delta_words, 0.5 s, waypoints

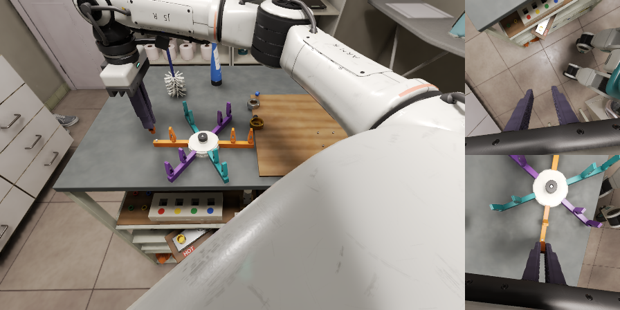R -218 359 411, 0 100 0, -1 0 -100, 10. L -328 275 16, 0 100 0, 95 0 -33, 40. Base. Head -42 50. Camera 452, 0 77 64, 100 0 0

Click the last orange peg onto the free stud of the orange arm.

R right 1 down 10 tipaway 0 close 10 L right 0 tipaway 0 B500500500 E501500
